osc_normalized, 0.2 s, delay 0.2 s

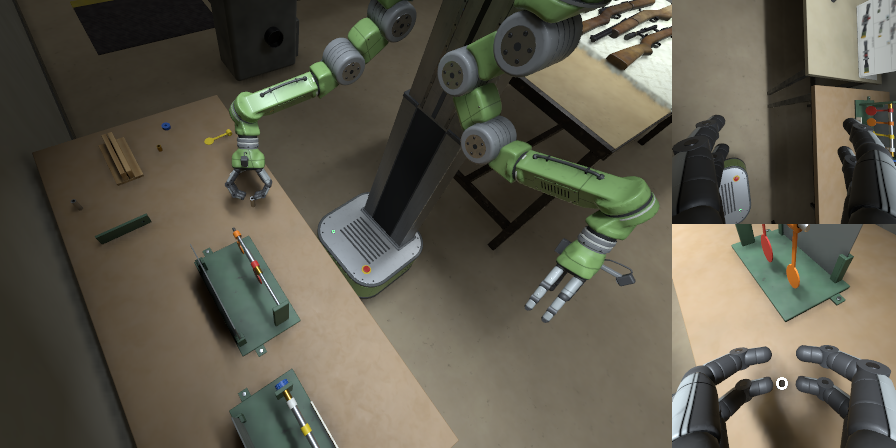R 557 -126 65, 38 55 -75, 82 -57 0, 23, tips 18 -19 131, 18 20 131, -18 20 131, -18 -20 131. L 217 589 261, 43 27 -86, 90 -13 41, 126, tips 18 74 147, 18 -74 147, -18 -74 147, -18 74 147. Base. Camera 806 427 948, -40 -33 -86, -77 62 12

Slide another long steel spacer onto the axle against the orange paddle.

[0.000, 0.007, -0.104, 0.000, 0.000, 0.000, 0.63, 0.000, 0.000, 0.000, 0.000, 0.000, 0.000, 0.000, 0.000, 0.000, 0.000, 0.000, 0.000, 0.000, 0.000, 0.000, 0.000, 0.000, 0.000, -1.00, 0.000, 0.000, 0.000, 0.000, 0.000, 0.000, 0.000, 0.000, 0.000, 0.000, 0.000, 0.000, 0.000, 0.000, 0.000]
